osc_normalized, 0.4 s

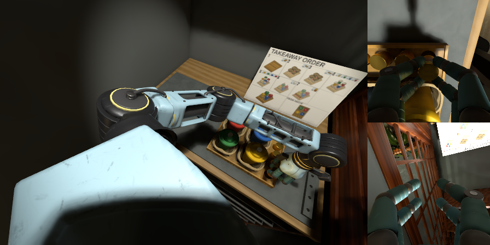R 553 -170 1179, 96 23 -15, -19 96 21, 25, tips 18 -21 131, 19 21 131, -19 20 131, -19 -21 131. L 472 -20 936, 0 0 -100, -91 -42 0, 10, tips 18 13 131, 19 -13 131, -19 -14 131, -19 12 131. Base. Head 59 56. Camera 91 60 1476, 29 48 -83, 86 -52 0

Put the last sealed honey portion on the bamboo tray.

[0.000, 0.000, 0.000, 0.000, 0.000, 0.000, 0.55, 0.000, 0.000, 0.000, 0.000, 0.000, 0.000, 0.000, 0.000, 0.000, 0.000, 0.000, 0.000, 0.001, -0.001, -0.067, 0.002, 0.001, 0.014, 1.00, 0.000, 0.000, 0.000, 0.000, 0.000, 0.000, 0.000, 0.000, 0.000, 0.000, 0.000, 0.000, 0.000, 0.000, 0.000, 0.000, 0.000]
